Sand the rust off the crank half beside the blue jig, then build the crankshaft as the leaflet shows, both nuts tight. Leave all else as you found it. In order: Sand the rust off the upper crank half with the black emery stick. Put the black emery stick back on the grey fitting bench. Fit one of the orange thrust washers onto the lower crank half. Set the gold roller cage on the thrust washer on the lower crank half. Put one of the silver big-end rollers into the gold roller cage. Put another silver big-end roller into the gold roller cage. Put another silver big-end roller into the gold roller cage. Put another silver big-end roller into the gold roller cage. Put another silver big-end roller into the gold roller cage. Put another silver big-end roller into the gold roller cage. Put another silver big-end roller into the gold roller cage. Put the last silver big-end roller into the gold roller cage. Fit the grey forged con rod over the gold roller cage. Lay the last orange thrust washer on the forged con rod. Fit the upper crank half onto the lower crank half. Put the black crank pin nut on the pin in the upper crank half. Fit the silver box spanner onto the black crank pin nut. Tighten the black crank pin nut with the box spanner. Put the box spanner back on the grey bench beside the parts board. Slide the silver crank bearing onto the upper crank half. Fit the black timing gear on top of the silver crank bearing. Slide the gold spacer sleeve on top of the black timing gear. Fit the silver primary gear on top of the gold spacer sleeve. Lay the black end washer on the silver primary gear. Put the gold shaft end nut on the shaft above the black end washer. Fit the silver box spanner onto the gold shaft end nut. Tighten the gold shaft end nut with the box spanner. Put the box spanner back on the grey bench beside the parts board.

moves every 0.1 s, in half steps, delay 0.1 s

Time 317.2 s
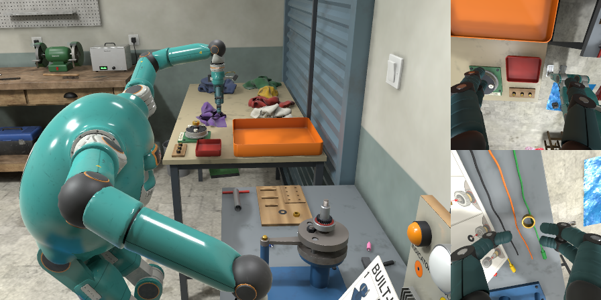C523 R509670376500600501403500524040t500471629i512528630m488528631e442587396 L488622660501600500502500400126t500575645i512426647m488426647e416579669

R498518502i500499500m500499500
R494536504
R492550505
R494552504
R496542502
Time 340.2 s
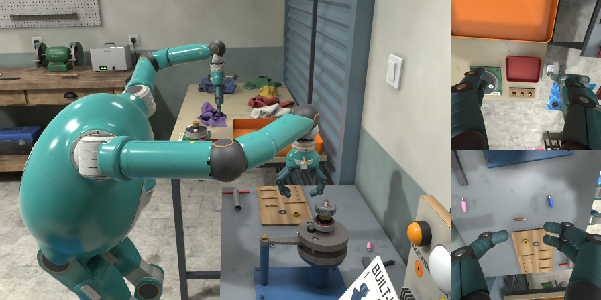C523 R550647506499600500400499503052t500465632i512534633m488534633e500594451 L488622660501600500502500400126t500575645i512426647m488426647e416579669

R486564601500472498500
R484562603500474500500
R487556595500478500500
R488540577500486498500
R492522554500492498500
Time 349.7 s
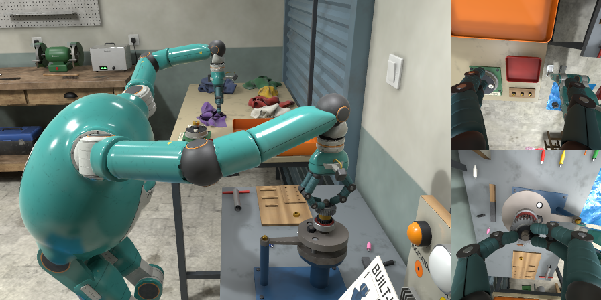C523 R557625455501600500402501481016t500481629i512514631m488514631e489585430 L488622660501600500502500400126t500575645i512426647m488426647e416579669

R500494500
hold
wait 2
R500502500
R500506500
R500510500500498502500
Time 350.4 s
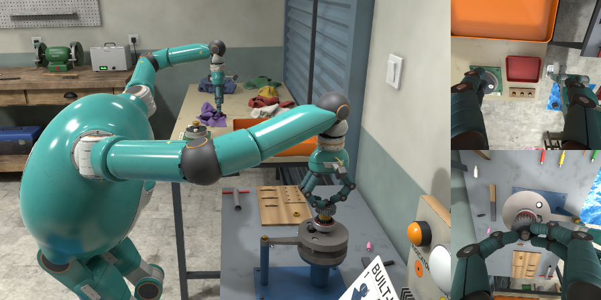C523 R557625455501600500402501481016t500481629i512514631m488514631e489585430 L488622660501600500502500400126t500575645i512426647m488426647e416579669

R500510500500498504500
R500500500500500500500
hold
hold
hold
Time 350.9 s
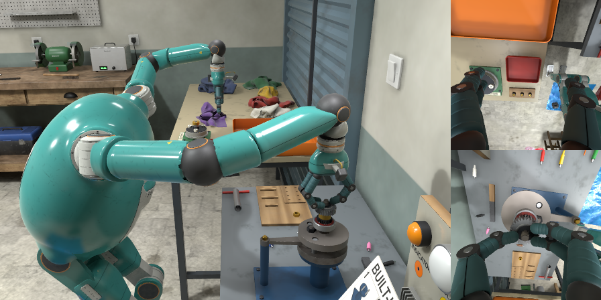C523 R557626455500600500402500481016t500481629i512514631m488514631e489585430 L488622660501600500502500400126t500575645i512426647m488426647e416579669

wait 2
Rt500503499i500497499
Rt500501499i500499499m500499499
Rt500499500i500501500m500501500
Rt500498500i500502500m500502500
Rt500497500i500503500m500503500
Rt500496500i500505500m500505500
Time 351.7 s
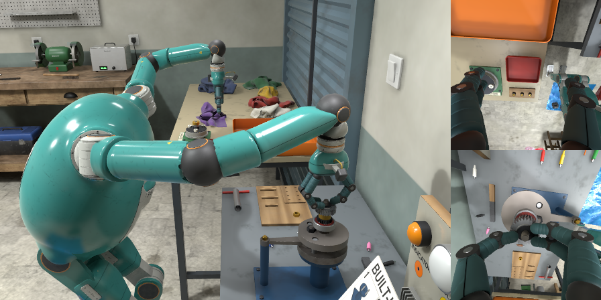C523 R557626455500600500402500481018t500480629i512515630m488515630e489585430 L488622660501600500502500400126t500575645i512426647m488426647e416579669

Rt500494500i500509500m500508500
Rt500497500m500507500
Ri500505500
hold
hold
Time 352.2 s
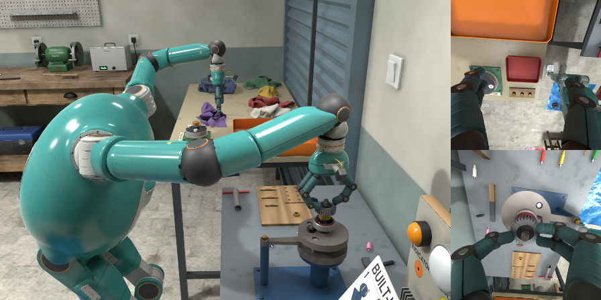C523 R557626455500600500402500481031t500475629i512523631m488523630e489585430 L488622660501600500502500400126t500575645i512426647m488426647e416579669

R500490500
R500474502
R500472528
R497484568500504500500
R497512596500506500500
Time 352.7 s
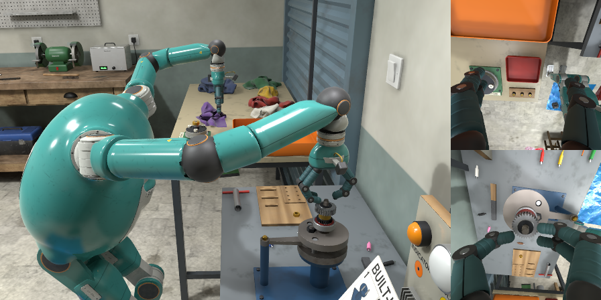C523 R557622457500600500402500481032t500475629i512524631m488524630e489583432 L488622660501600500502500400126t500575645i512426647m488426647e416579669

R498540602500506502500
R499562600500508502500
R497570598500508500500
R495572596500508500500
R495574594500510500500
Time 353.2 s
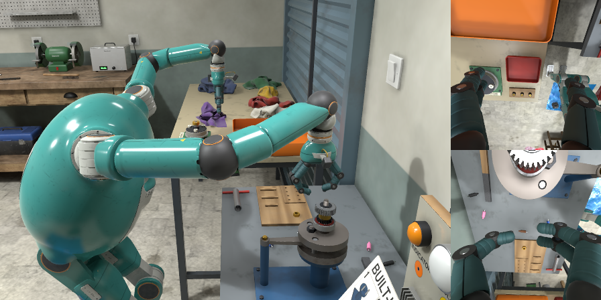C523 R556633484500600500401500487032t500475629i512524631m488524630e496589442 L488622660501600500502500400126t500575645i512426647m488426647e416579669

R497574594500510500500
R497576592502510500500
R497574592502510500500
R497574592500508500500
R497572596500508498500
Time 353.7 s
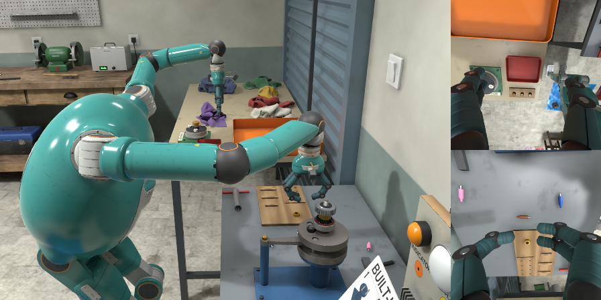C523 R555653509499600500400499497032t500475629i512524631m488524630e502599458 L488622660501600500502500400126t500575645i512426647m488426647e416579669

R497570598500508498500
R496556586
R497538568500502500500
R499520542
R501508516
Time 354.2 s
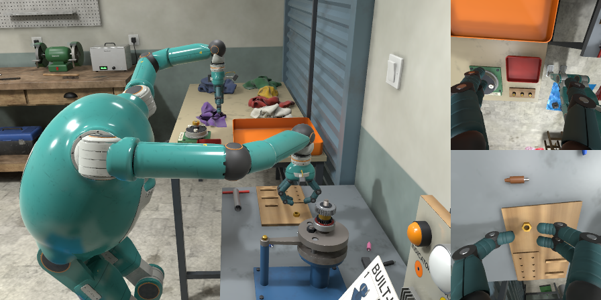C523 R554669533499600500400499502032t500475629i512524631m488524630e503607479 L488622660501600500502500400126t500575645i512426647m488426647e416579669

hold
hold
R500502500t500502500i500499500m500499500
R500516500
R500532500t500504499i500497499m500497499
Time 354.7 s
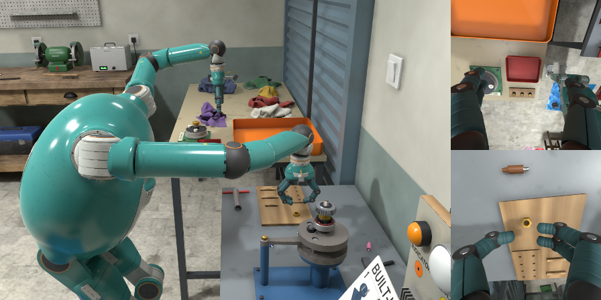C523 R555670535499600500400499502031t500475629i512524631m488524630e503608482 L488622660501600500502500400126t500575645i512426647m488426647e416579669

R500538500t500500501i500499500m500499500
R500538500
R500532500t500499501
R498526500
R500518500
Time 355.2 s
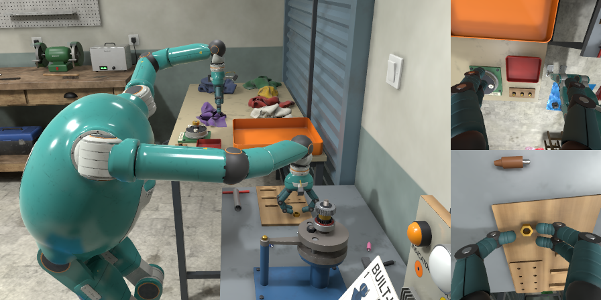C523 R555679535499600500400499502028t500477630i512522630m488522630e502612483 L488622660501600500502500400126t500575645i512426647m488426647e416579669

R500514500
hold
R500502500
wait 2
Rt500505500i500495500m500495500
hold
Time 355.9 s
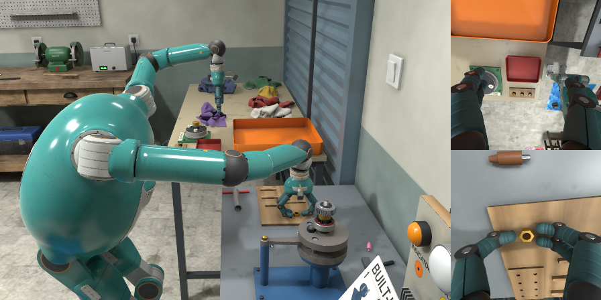C523 R555682535500600500400500502028t500477630i512522630m488522630e502614484 L488622660501600500502500400126t500575645i512426647m488426647e416579669

Ri500495500
Rt500503500i500495500m500495500
Rt500502500i500495500m500495500
Rt500503500i500495500m500495500
Rt500503500i500495500m500495500
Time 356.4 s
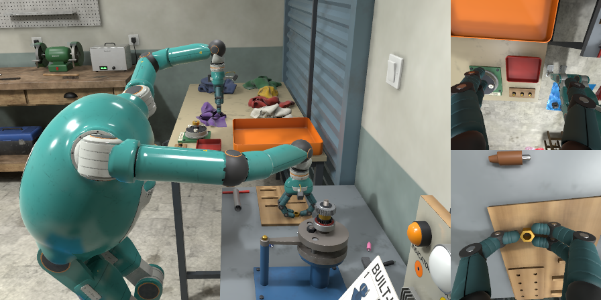C523 R555682535499600500400499502016t500482630i512515630m488515630e502614484 L488622660501600500502500400126t500575645i512426647m488426647e416579669

Rt500499500i500498500m500501500
Rt500501498i500499499m500499499
Rt500503497i500498498m500498498
Rt500503498i500499499
Rm500497499
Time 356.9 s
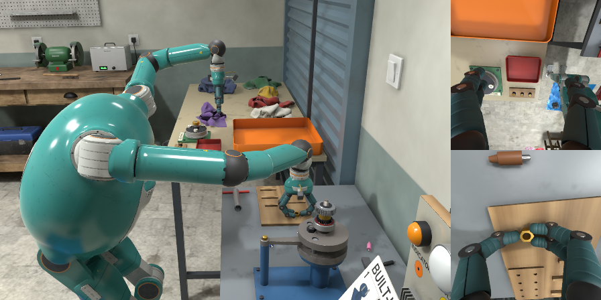C523 R555682535499600500400499502013t500483629i512513630m488514630e502614484 L488622660501600500502500400126t500575645i512426647m488426647e416579669

Rt500502500
hold
Ri500498499
R500492500
R500480500
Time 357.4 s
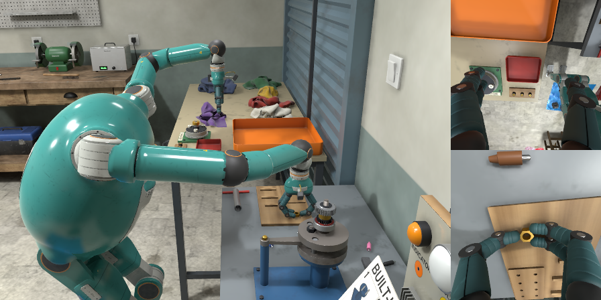C523 R555682535499600500400499502013t500483629i512513630m488514630e502614484 L488622660501600500502500400126t500575645i512426647m488426647e416579669

R501462488500502498500
R500444468500506498500
R502428444500510500500
R503418430500512502500t500503499
R504412422500516502500
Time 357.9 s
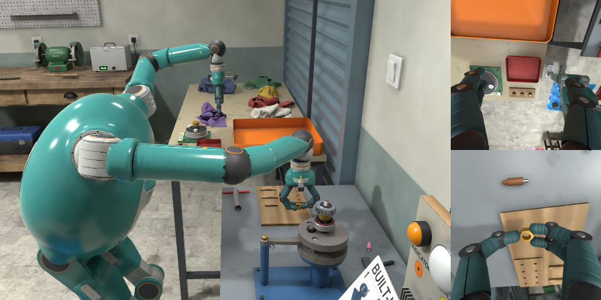C523 R555671528501600500400501506013t500483629i512513630m488514630e503608474 L488622660501600500502500400126t500575645i512426647m488426647e416579669

R502412420500518502500
R502414418500520500500
R502416416500520500500
R503418412500520502500
R503420412500520502500
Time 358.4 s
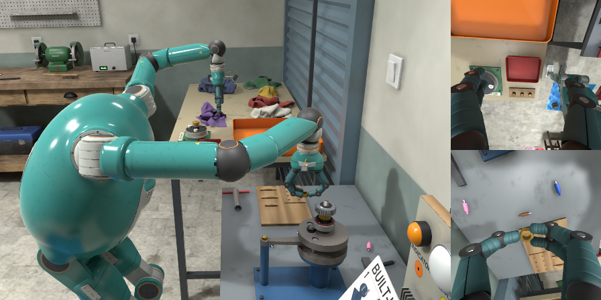C523 R555647506501600500403501523013t500483629i512513630m488514631e501596455 L488622660501600500502500400126t500575645i512426647m488426647e416579669

R503422410500522502500i500497499
R503424408500520500500
R505430408500518500500
R505440412500516500500
R502454418500512500500
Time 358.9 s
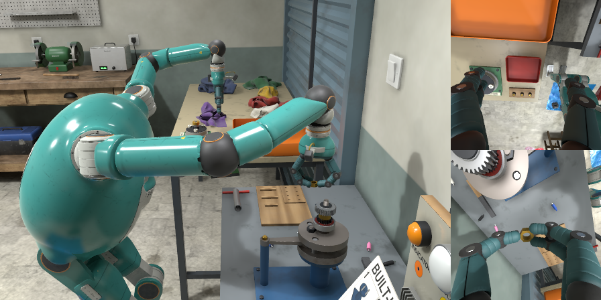C523 R556626482500600500409500541013t500483629i512513631m488514631e495586442 L488622660501600500502500400126t500575645i512426647m488426647e416579669

R502468426498508502500
R502480440498506502500
R503490460500504500500
R502498476
R501500492498500500500
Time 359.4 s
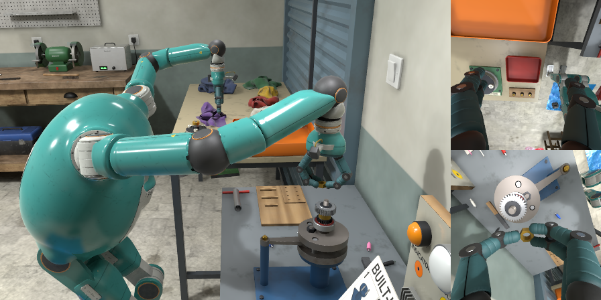C523 R556618464499600501412499548013t500483629i512513631m488514631e491582435 L488622660501600500502500400126t500575645i512426647m488426647e416579669

R500500498
hold
hold
R501502492
R501504484
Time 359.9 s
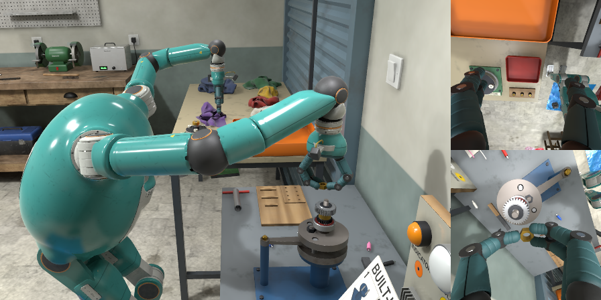C523 R556618462500600500412500548013t500483629i512513631m488514631e491582435 L488622660501600500502500400126t500575645i512426647m488426647e416579669

R504504474502502502500
R504504470
R502506474500500502500
R501510480
R501510490
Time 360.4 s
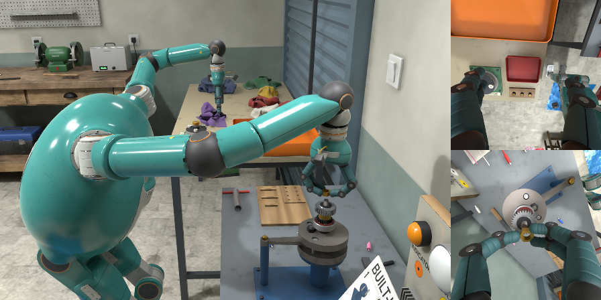C523 R557619456498600500413498548013t500483629i512513631m488514631e490583434 L488622660501600500502500400126t500575645i512426647m488426647e416579669

R500508498
hold
R500502500
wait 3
R500502500
R500504500
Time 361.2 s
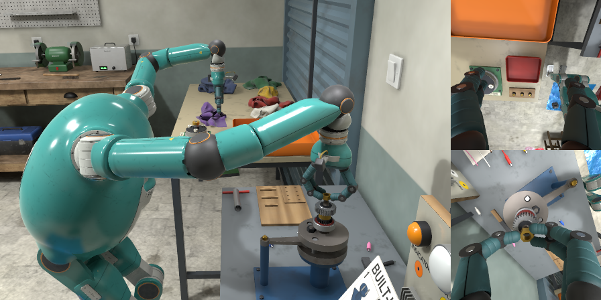C523 R557621455498600500413498548013t500483629i512513631m488514631e490583433 L488622660501600500502500400126t500575645i512426647m488426647e416579669

R500506500
R500508500
R500510500
R500510500
R500508500
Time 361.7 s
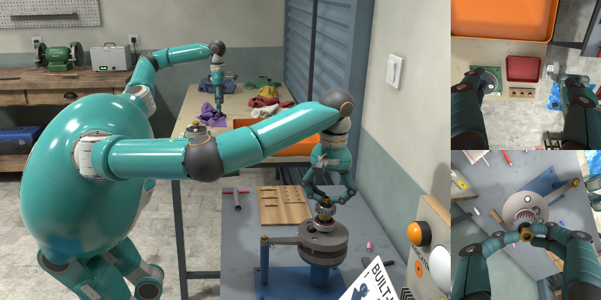C523 R557623455498600500413498548013t500483629i512513631m488514631e490584432 L488622660501600500502500400126t500575645i512426647m488426647e416579669

R500508500
R500508500
R500500500
hold
hold
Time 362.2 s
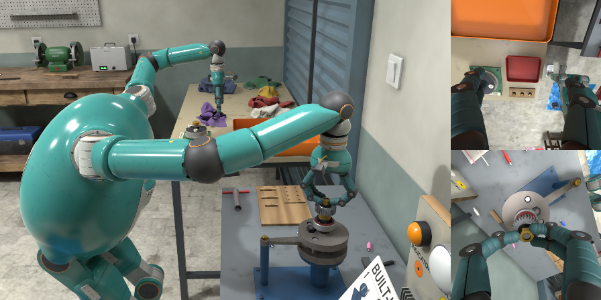C523 R557624455498600500413498548013t500483629i512513631m488514631e490585432 L488622660501600500502500400126t500575645i512426647m488426647e416579669

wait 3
Rt500502499
Rt500501499i500499499m500499499
Rt500499500i500501500m500501500
Rt500498500i500502500m500502500
Rt500497500i500504500m500504500
Rt500496500i500505500m500505500
Rt500496500
Rt500499500i500504500m500503500
hold
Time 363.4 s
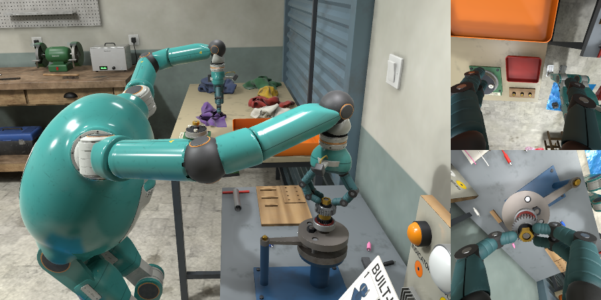C523 R557624455498600500413498548023t500478629i512518631m488519631e490585432 L488622660501600500502500400126t500575645i512426647m488426647e416579669

hold
R500498500
R500484500
R500468500
R500472500
R500488502
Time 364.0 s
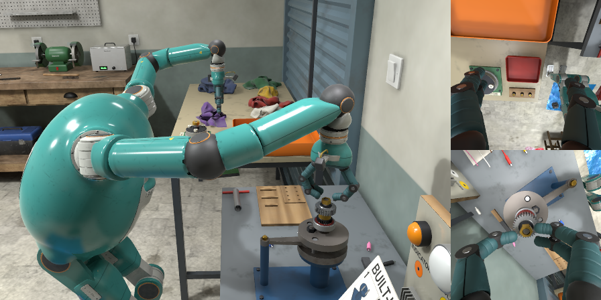C523 R557619455498600500413498549024t500479629i512520631m488520631e490583433 L488622660501600500502500400126t500575645i512426647m488426647e416579669

R500498500
hold
R500500500
Rt500496504i500504504m500504504
Rt500482514i500519513m500519513
Rt500464518i500539517m500539517
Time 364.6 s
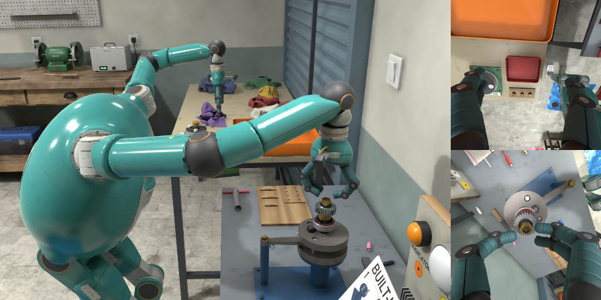C523 R557619455498600500413498548028t500477632i512522633m488522633e490582433 L488622660501600500502500400126t500575645i512426647m488426647e416579669

Rt500458512i500543512m500543512
Rt500466504i500536503m500536503
Rt500478498m500520499
Ri500510498
Ri500504499m500504499
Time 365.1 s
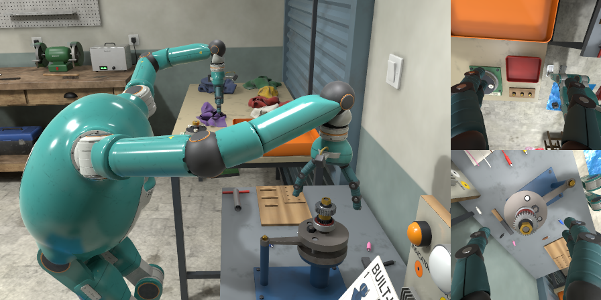C523 R557619455498600500413498548126t500428646i512572647m488572647e490582433 L488622660501600500502500400126t500575645i512426647m488426647e416579669

R500500502t500501500i500498500m500498500
R490508521500488500500t500511500i500489500m500489500
R480518549500474500500t500507502i500495502m500495502
R468530574500456500500t500500499i500500499m500500499
R459538593500440500500t500501499i500497499m500497499
R457540599502430500500t500501499i500498499m500498499
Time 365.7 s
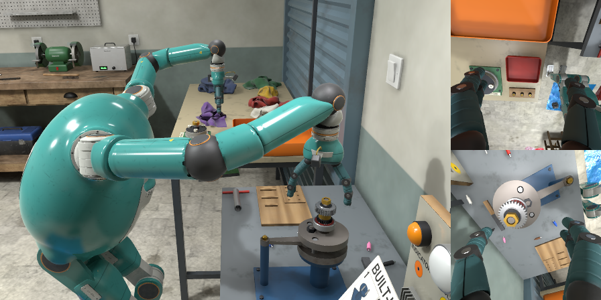C523 R553623465498600500405498531118t500432647i512568648m488568648e490585432 L488622660501600500502500400126t500575645i512426647m488426647e416579669

R459538595502426500500t500503499i500496499m500496499
R463536588502424500500t500503501i500498501m500498501
R464534582502424500500t500516503i500487502m500487502
R466532578502424500500t500502500i500499500m500499500
R466532574500426500500t500510501i500491501m500491501
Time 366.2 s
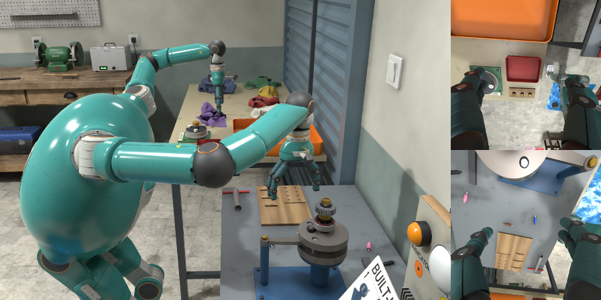C523 R542633489499600499407499463107t500437647i512562648m488562648e493590436 L488622660501600500502500400126t500575645i512426647m488426647e416579669

R469530572500426500500t500494498i500505499m500505499
R471528570502424500500i500504499m500504499
R471528570502424500500
R469530570502426500500t500497499
R469530570502426498500
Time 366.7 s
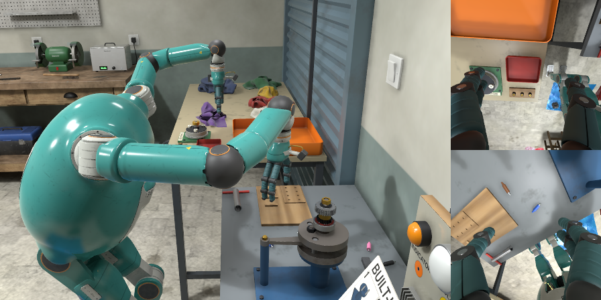C523 R534641509499600499455499411106t500438646i512561647m488561647e498595446 L488622660501600500502500400126t500575645i512426647m488426647e416579669

R469530568502424498500
R469528568500424500500
R469528570500424500500
R469528572502424500500
R468530574502424500500
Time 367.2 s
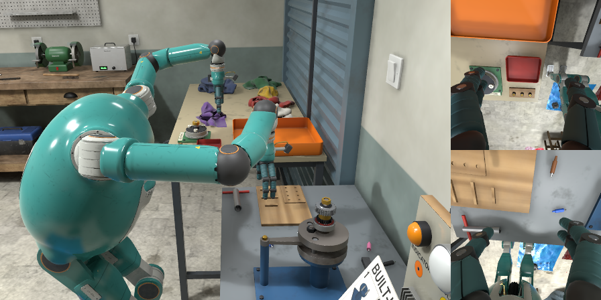C523 R526649528500600499524499403108t500437645i512562647m488562647e502600458 L488622660501600500502500400126t500575645i512426647m488426647e416579669

R468530576502424500500
R466530580500424500500
R462530585500426500500
R459530589502426500500
R459532597502426500500
